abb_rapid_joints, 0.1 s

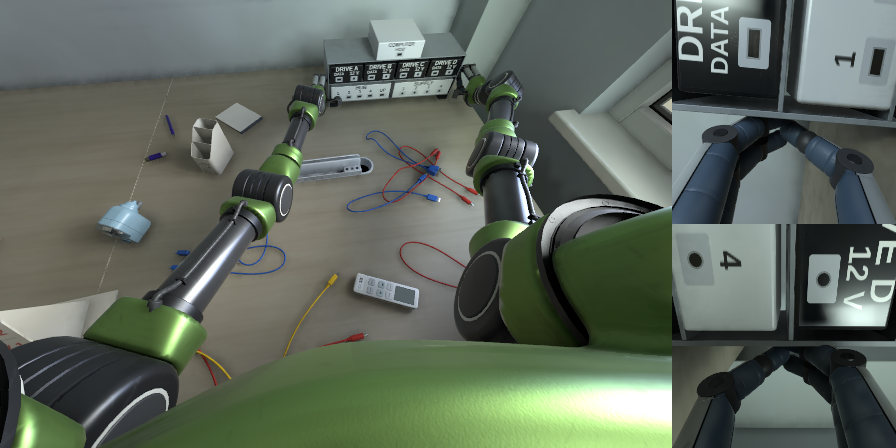R joints 37 65 26 33 -51 -53, 865 -648 832, 100 1 0, 0 10 100, 0, tips 0 -4 144, 12 3 146, -12 5 146. L joints -25 61 34 -6 -45 8, 923 -141 832, 95 -32 0, 0 0 -100, 0, tips 0 5 144, 12 -2 146, -12 -3 146. Torso joints 319. Base. Head -12 62. Camera 98 -16 1306, 46 -10 -88, -21 -98 0
T_ROB_R: MoveAbsJ [37.1,65.3,25.6,33.2,-50.5,-52.6], vmax, fine, tool0;
T_ROB_R: g_MoveTo 0.0;
T_ROB_R: Set_thumb [0.0,-3.9,144.2];
T_ROB_R: Set_index [11.5,3.4,146.2];
T_ROB_R: Set_middle [-11.5,5.4,145.9];
T_ROB_L: MoveAbsJ [-24.6,61.1,33.8,-6.2,-45.1,8.0], vmax, fine, tool0;
T_ROB_L: g_MoveTo 0.0;
T_ROB_L: Set_thumb [0.0,5.3,144.1];
T_ROB_L: Set_index [11.5,-2.5,145.6];
T_ROB_L: Set_middle [-11.5,-3.3,146.2];
Set_torso [319.2];
Set_base [0.0,0.0,0.0];
Set_head [-12.1,61.9];

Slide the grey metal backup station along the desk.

T_ROB_R: MoveAbsJ [36.7,64.7,26.6,32.6,-50.7,-52.1], vmax, fine, tool0;
T_ROB_R: Set_thumb [0.0,-3.9,143.2];
T_ROB_R: Set_index [11.5,3.2,146.1];
T_ROB_R: Set_middle [-11.5,5.0,145.8];
T_ROB_L: MoveAbsJ [-25.0,61.8,32.5,-6.4,-44.5,8.1], vmax, fine, tool0;
T_ROB_L: g_MoveTo 0.3;
T_ROB_L: Set_thumb [0.0,4.8,143.9];
T_ROB_L: Set_index [11.5,-1.3,145.5];
T_ROB_L: Set_middle [-11.5,-1.2,145.2];
Set_base [-0.1,0.0,0.0];
Set_head [-12.2,61.9];
